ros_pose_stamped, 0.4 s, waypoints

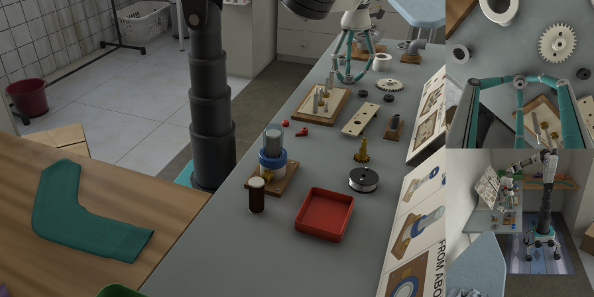R 430 73 842, 0 0 -100, 26 -96 0, 35, tips 0 -24 199, 20 12 199, -21 12 199. Base. Camera 543 -1125 1377, -34 76 -56, 92 38 -5
pose: {position: {x: 0.4304, y: 0.0735, z: 0.8424}, orientation: {x: -0.991, y: -0.133, z: 0.001, w: 0.001}}
gripper: {position: 0.0347}
thumb: {thumb_x: 0.0000, thumb_y: -0.0239, thumb_z: 0.1995}
index: {index_x: 0.0204, index_y: 0.0116, index_z: 0.1991}
middle: {middle_x: -0.0206, middle_y: 0.0121, middle_z: 0.1991}
base: {forward: 0.0000, left: 0.0000, turn_left: 0.000}

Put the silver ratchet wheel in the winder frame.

pose: {position: {x: 0.4301, y: 0.0735, z: 0.8415}, orientation: {x: -0.991, y: -0.133, z: 0.001, w: 0.001}}
gripper: {position: 0.0262}
thumb: {thumb_x: 0.0000, thumb_y: -0.0189, thumb_z: 0.1995}
index: {index_x: 0.0165, index_y: 0.0096, index_z: 0.1991}
middle: {middle_x: -0.0176, middle_y: 0.0100, middle_z: 0.1991}
